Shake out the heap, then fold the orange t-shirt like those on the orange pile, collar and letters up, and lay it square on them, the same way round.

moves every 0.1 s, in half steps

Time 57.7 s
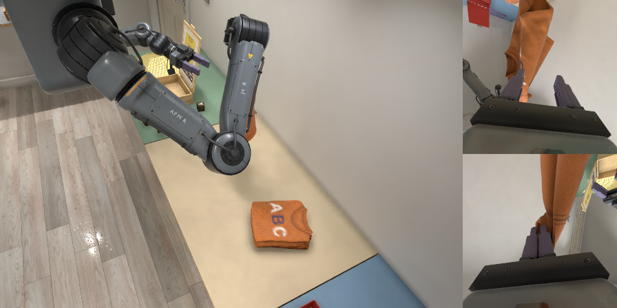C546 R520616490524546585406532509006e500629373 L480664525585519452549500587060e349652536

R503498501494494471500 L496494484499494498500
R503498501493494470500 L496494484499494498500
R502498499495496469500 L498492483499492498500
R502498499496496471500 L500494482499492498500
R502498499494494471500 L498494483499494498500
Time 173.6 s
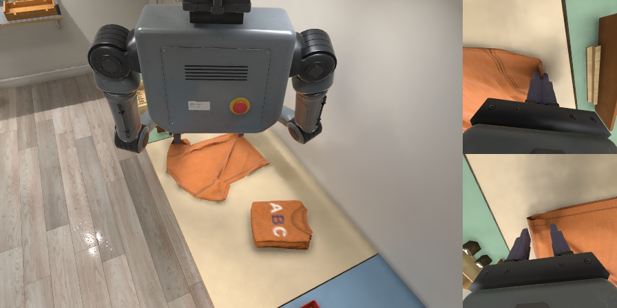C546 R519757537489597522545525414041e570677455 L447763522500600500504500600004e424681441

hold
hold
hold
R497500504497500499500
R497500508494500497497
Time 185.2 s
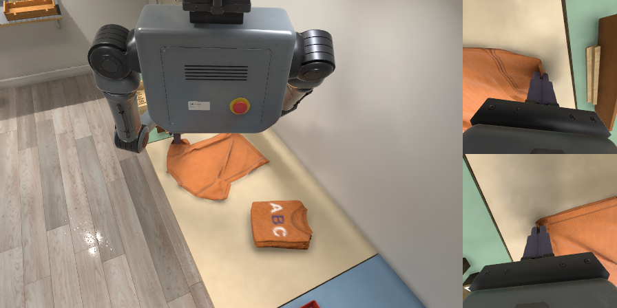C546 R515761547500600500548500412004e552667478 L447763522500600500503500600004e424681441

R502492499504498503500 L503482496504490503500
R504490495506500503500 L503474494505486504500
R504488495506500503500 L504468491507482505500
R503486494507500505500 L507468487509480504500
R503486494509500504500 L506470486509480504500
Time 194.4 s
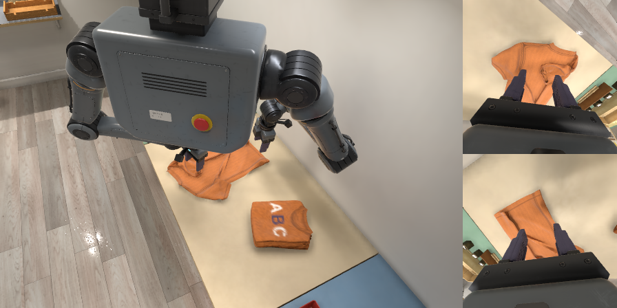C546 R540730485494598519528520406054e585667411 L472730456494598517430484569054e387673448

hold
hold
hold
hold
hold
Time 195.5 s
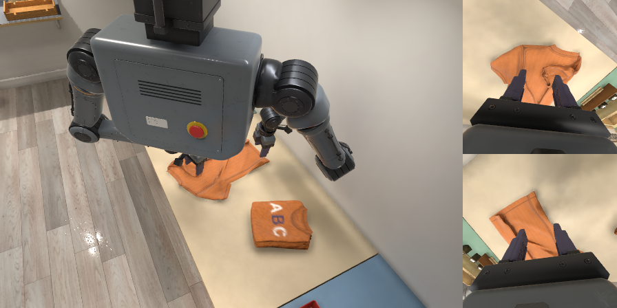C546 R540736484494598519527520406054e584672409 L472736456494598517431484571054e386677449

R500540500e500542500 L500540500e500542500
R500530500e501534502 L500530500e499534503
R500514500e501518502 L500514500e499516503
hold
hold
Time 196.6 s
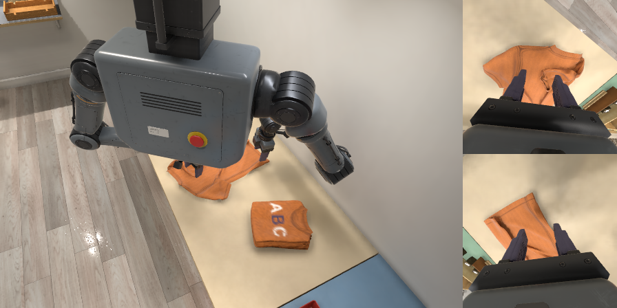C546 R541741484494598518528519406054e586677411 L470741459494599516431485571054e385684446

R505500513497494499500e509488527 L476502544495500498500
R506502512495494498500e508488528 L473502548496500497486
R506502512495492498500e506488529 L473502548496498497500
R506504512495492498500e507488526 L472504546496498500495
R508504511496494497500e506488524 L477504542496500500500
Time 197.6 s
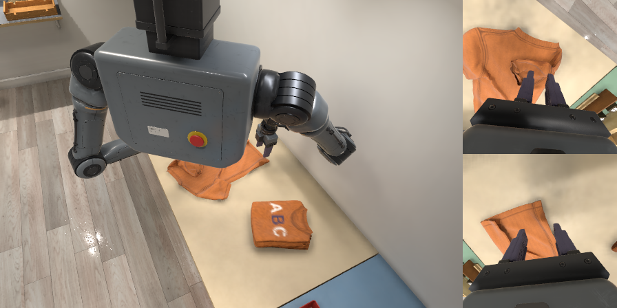C546 R544743491496599510540511409054e589671425 L457743481498600506429494571026e392689420

R506506508495492498500e503486523 L483508520496498497500
R507506510495492498500e501486524 L484508517496498500495
R508508511496494497500e502488521 L485510515496498500500
R506508508496494497500e501490520 L488512511495500498500
R506510508497494499500e500490518 L489516506
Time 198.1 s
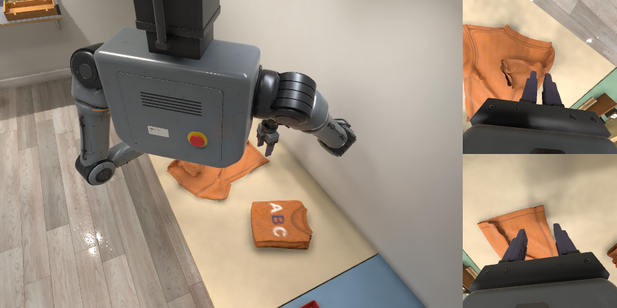C546 R546745494497600505547506412054e590667431 L453746486500600501429499570016e400690415

R506514508497494499500e501490515 L488522504
R506518508497494499500e498492514 L488532502500498500500
R505522506497494499500e498494513 L490542498
R505522506496498497500e497494515 L494544497500500500500
R505522504496500497500e495494516 L494540497
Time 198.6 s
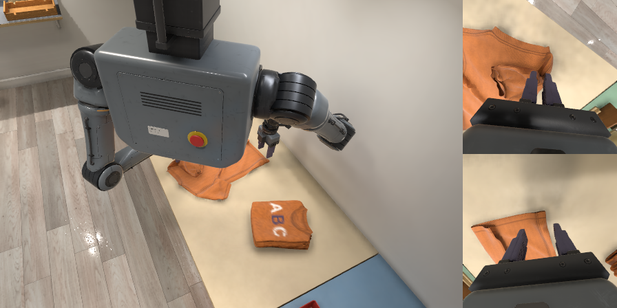C546 R548750495498600502551503414054e589665435 L450756486500600500428500570016e407691410

R503518505e496494513 L494534497
R503516501498500496500e497494511 L496530493
R503512501 L499520494
R501506502 L499512498500500500497
R500502500498500501500 L500506500
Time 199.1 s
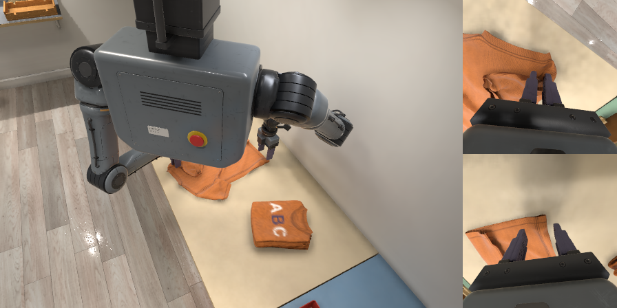C546 R549754496500600501551501414054e588664438 L449763485500600500428500570016e411690407

hold
hold
L500500500500500500496
hold
L500500500500500500503
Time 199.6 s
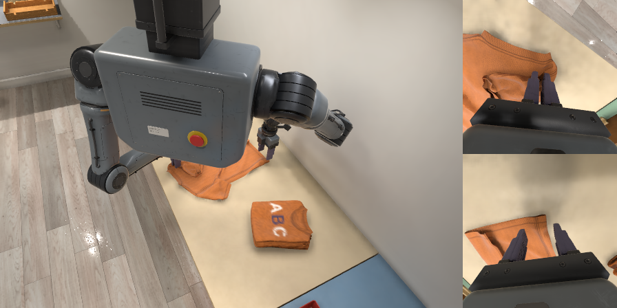C546 R549754496500600500551500414054e588664438 L449763485500600500428500570011e411690407

hold
hold
L500490500
L502480499
L504464498
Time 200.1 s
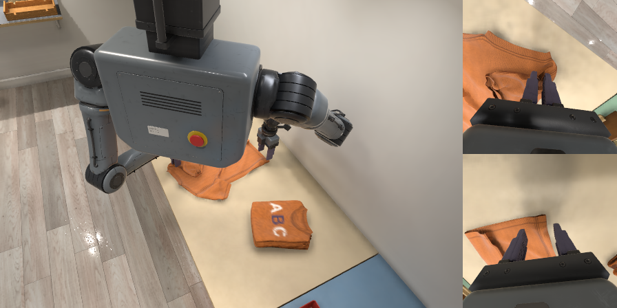C546 R549754496500600500551500414054e588664438 L449760484500600500428500570014e409690407

L505450497
L509448495
L513458491500496500506
L523472483500492500500
L530482475501488502512
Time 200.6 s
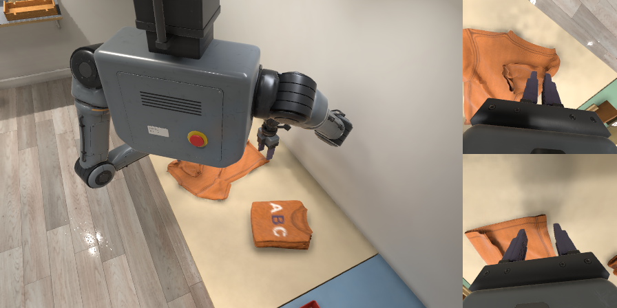C546 R549754496500600500551500414054e588664438 L454749481500600501425499567015e400690412

L540486468501486502500
L547490460499486503509
L556492455498486501500
L558492452500486500506
L560494451500486500500
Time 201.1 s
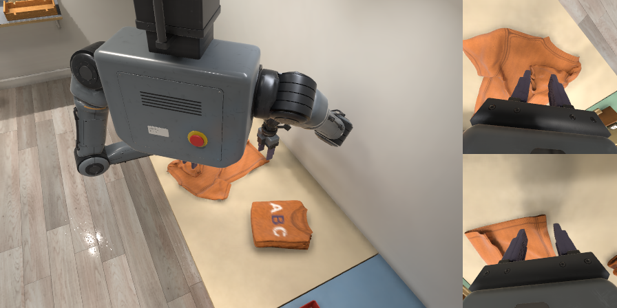C546 R549754496500600500551500414054e588664438 L468746469498600501417497556037e394689423

L559496453501486502504
L558498456501486502500
L554500461500486500500
L553504463500486500500
L554510465500484500504
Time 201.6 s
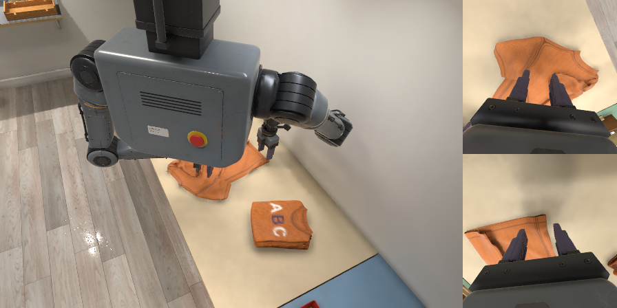C546 R549754496500600500551500414054e588664438 L483746458496600502410495544045e400691435

L553514468500484500500
L553518468501484502503
L554522470501486502500
L553526472501486502500
L548526475500486500500
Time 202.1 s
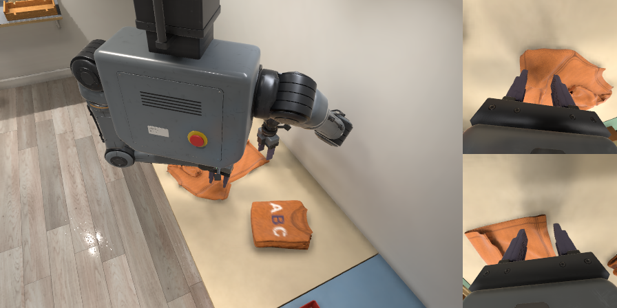C546 R549754496500600500551500414054e588664438 L498753450494600502405493530048e414693436

L541524479500488500500
L528516485500492500500
L516510492500496500503
L505506497500498500500
hold
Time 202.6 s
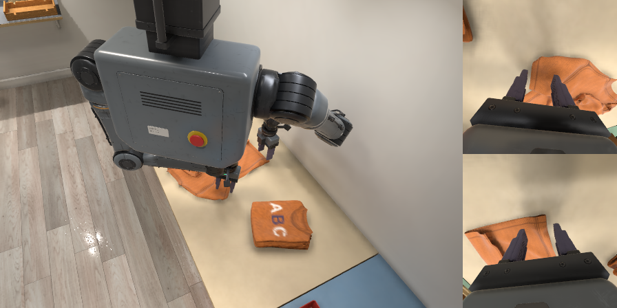C546 R549754496500600500551500414054e588664438 L503756447493600502403493525049e422693433

hold
hold
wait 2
R500504500 L500502500
R500508500 L500508500
R500516500499500498500 L501514497
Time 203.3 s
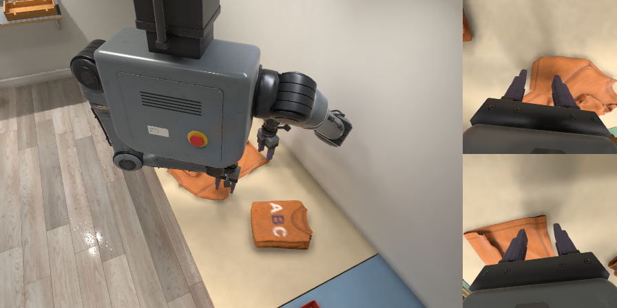C546 R549755496500600500551500414054e588664438 L503757447493600502403493525051e422693433

R500522500496500497500 L501522497
R500528500 L499528498
R501530502496500497500 L499530498
R501530502 L501526497
R499524503497500499500 L499522498
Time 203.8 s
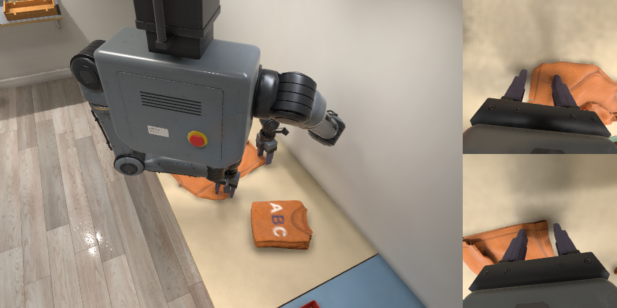C546 R549763496502600496551496414054e584666440 L503764447493600502403493525051e423693428

R500518500 L502516499
R500510500499500498491 L499510498500500500492
R500504500 L498504501
R499500503500500500484 L496502502500500500485
R499500503
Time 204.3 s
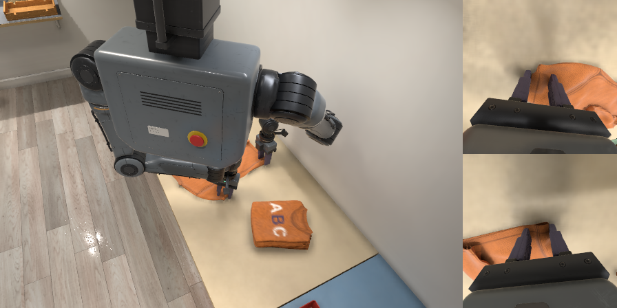C546 R549765497503600495551495414038e582667441 L503766447493600502403493525036e424693426

R499500503500500500490 L496502500500500500490
R497500504500500500490 L496502500500500500490
R496500502500500500492 L496502500500500500492
R498500501 L496502500
R498500501500500500493 L496502500500500500493
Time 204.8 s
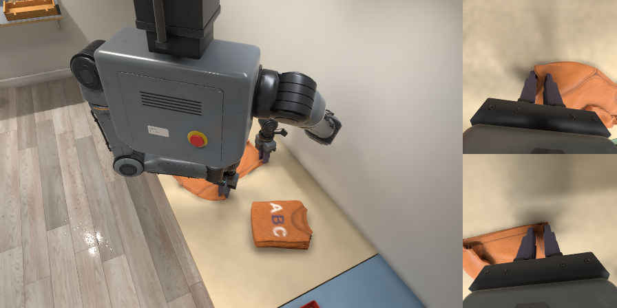C546 R548765497503600495551495414014e581667442 L502766447493600502403493525013e423693426

L494502501
R499500503500500500495 L496502502500500500495
L496502502
R499500503500500500495 L496504500
L496504500
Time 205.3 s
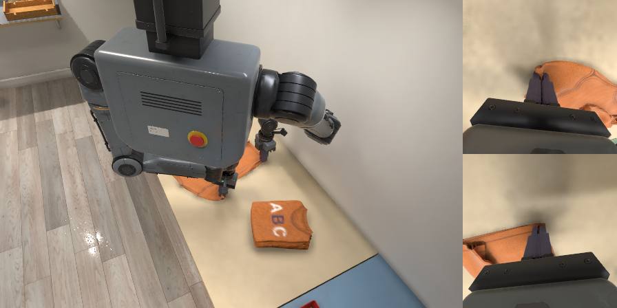C546 R548765498503600495551495414002e581667442 L501766447493600501403493524006e422693426

R498500501
R498500501 L496504500
hold
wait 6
Le489502506
Le483502511
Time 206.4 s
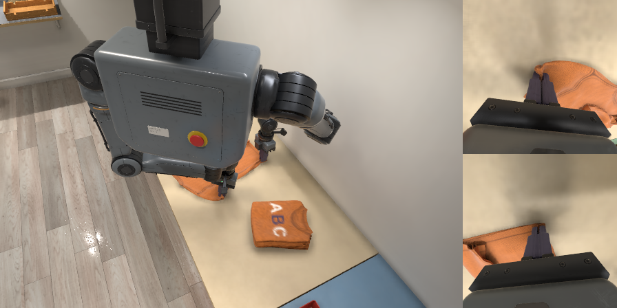C546 R548765498503600495551495414002e581667443 L501766447493600501403493524006e421693427

hold
Le486500507
hold
Le489500508
hold
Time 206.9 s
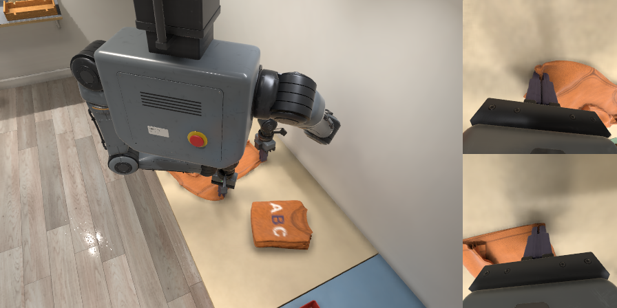C546 R548765498503600495551495414002e581667443 L501766447493600502403493525007e417693429

Le496500509
hold
Le504498512
hold
Le510500515
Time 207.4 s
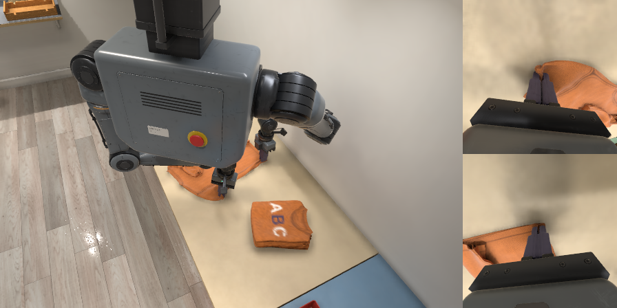C546 R548765498503600495551495414002e581667443 L500766447493600502403493525006e417693432

Le514500518
Le515498519
Le517498520
Le519498524
Le521496527
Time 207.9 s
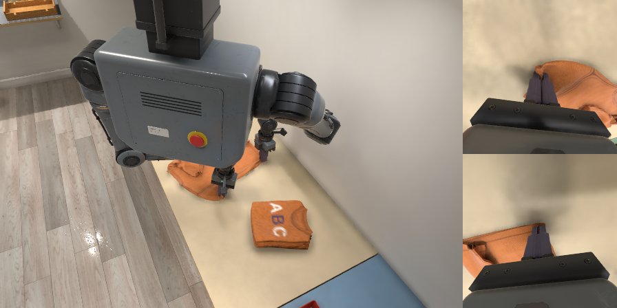C546 R548765498503600495551495414002e581667443 L500766447493600502403493525006e422693437

Le521494532
Le524492537
Le525490543
Le524486551
L500502500e523482558
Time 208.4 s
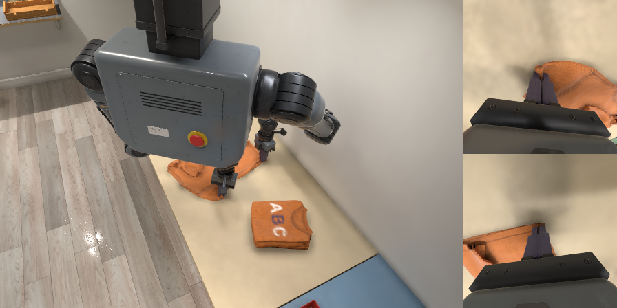C546 R548765498503600495551495414002e581667443 L500766447493600502403493525007e427690448

L498500496500502500500e517486545
R500498500 L496498493499504498500
R501494497 L495492487496508497500
R502492499503500501500 L495484482498512496500
R502490499 L493478483499516494500
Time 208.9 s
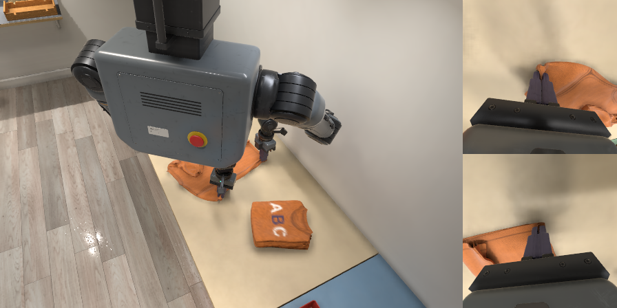C546 R548764498502600496551496414002e582667442 L500764445496600502405495530005e428689453

R499488498 L489476483496520493495
R498488501 L492472489495520491500e492482549
R501488502497500499500 L492470497495518494500e504460599
R502488504496500497500 L483470511494518497500e502454598
R499490503496500497500 L476468515491520496500e488462572
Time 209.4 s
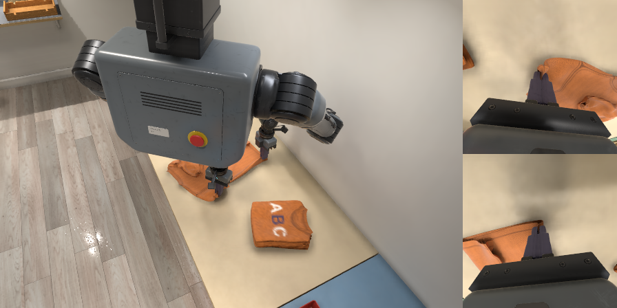C546 R548761498503600495551494414002e582666443 L497756443503600498412503547004e425683468

R496490500494498497500 L475468517491520496500e476470553
R496490502494500497500 L478470523491518496500e470476538
R499490503494500497500 L480474526493518495500e466482529
R499492503494500497500 L481478524492520493500
R496492505494500497500e488488524 L480478526492520493500
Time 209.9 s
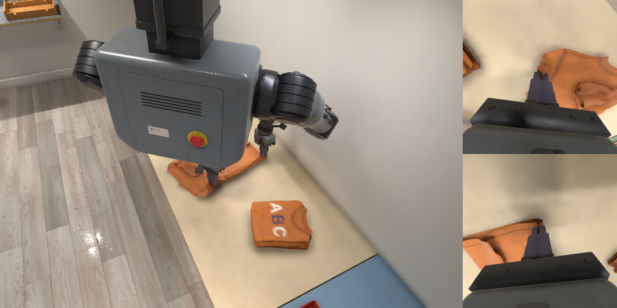C546 R548758499506599490551488415002e579665447 L491748449507599489422512562004e417677478

R497492506494500497500 L480480531493518495500
R497492506494500497500 L481482533493518495500
R496494505494500497500 L478484532493518495500
R497494506494500497500 L478488532494518492500
R495496507494500497500 L478492532494518492500e464478517
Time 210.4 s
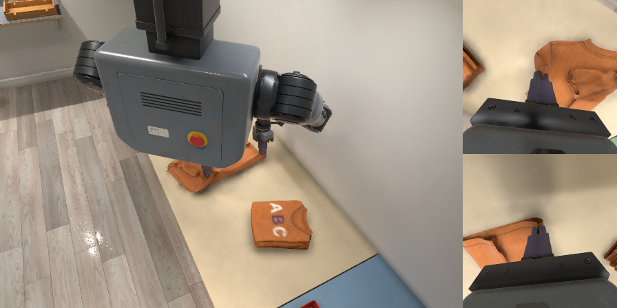C546 R546756500509598484550482416002e574662453 L485744458510598481435521573004e406672483

R495500507493500495500 L478496532492518493500e471468526
R495500507493500495500e476484528 L478500532490518494500e475464529
R496500509494500497500e478480527 L477502534490518494500e477462530
R497500508494500497500e473484526 L479504533492520493500e481462528
R495502507493500495500e467488524 L478508532492520493500e483468523
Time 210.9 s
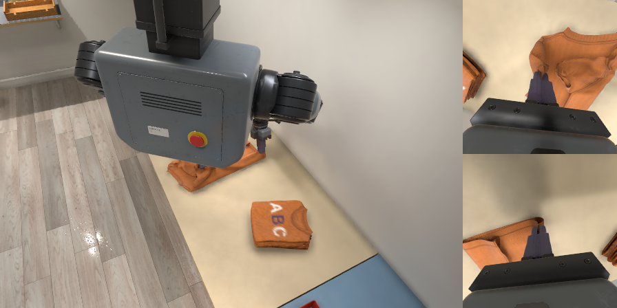C546 R545756502513597478549475417002e567659460 L479744467512595472451531582004e400662491

R494504510493500495500e463490524 L476510533490520494500e484476513
R494504510493500495500e457488522 L479508533489520492500
R496504509493500495500 L479510533490518494500
R494506510494500497500 L479512529490518494500
R493506508494498497500 L481516528491518496500
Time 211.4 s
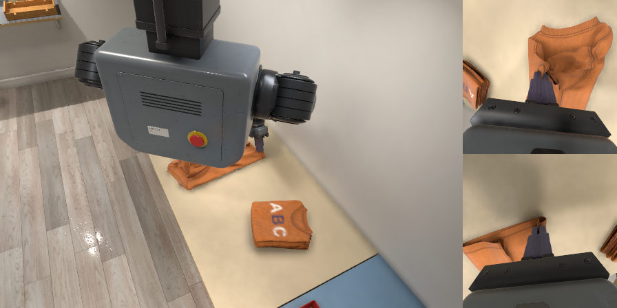C546 R544758505517594472548467419002e555656467 L473746476512591460469541586004e397658493

R494504523497500495500 L481518528493518495500
R497506529499500494500e406482522 L481522528493518495500
R489514506494498497500e422488511 L482524525492516497500
R486522490492496497500e478508496 L487522518492514497500e527492513
R495514491491498496500e523526483 L490522516492514497500e529486516
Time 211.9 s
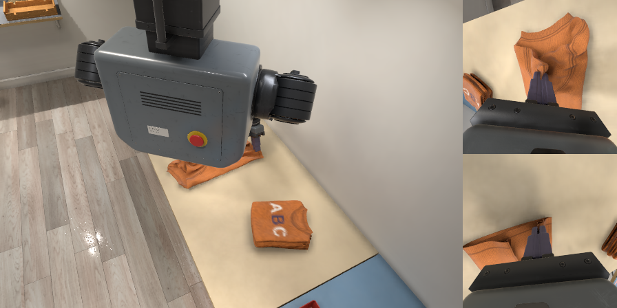C546 R541761508520592467548462421002e537653470 L468752482508587451484549586004e402656496

R507502505493502495500e528522485 L490522519495514498500e533486516
R506502508495504496500e506508495 L491522518495514498500e540486515
R501506502496502497500e497502499 L493520513493510499500e535492511
R498506501e498504496 L495512507496506500500e525498505
Re500504496 L496506502498504501500
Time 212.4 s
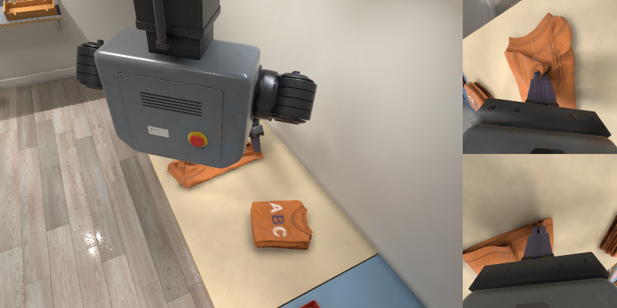C546 R542762509523590463546456423002e540656468 L466758486504584446494554584004e411654499

hold
hold
L500500500
hold
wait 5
L500502500500498500500
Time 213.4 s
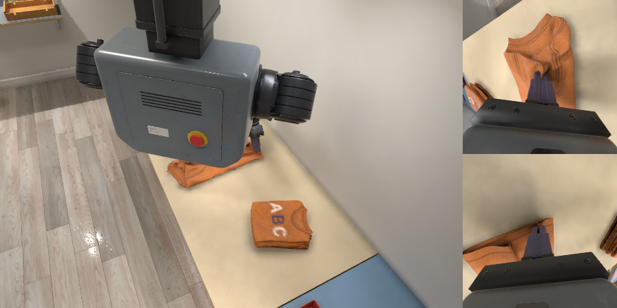C546 R541762509523590463546457423002e540657468 L466758486503584446494554584004e412654499

L503502501500496500500
L507502501500492500500
L512500501500488500500
L512500501499486498500
L509502500499488498500
